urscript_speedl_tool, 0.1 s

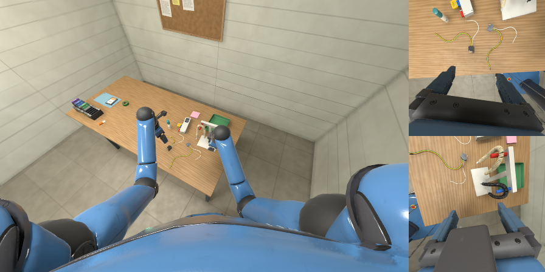R 55 686 440, -9 91 40, 39 -33 86, 94. L -265 669 471, 0 98 18, 71 13 -70, 94. Camera 1746, 0 82 57, 100 0 0

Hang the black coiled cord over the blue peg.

halt
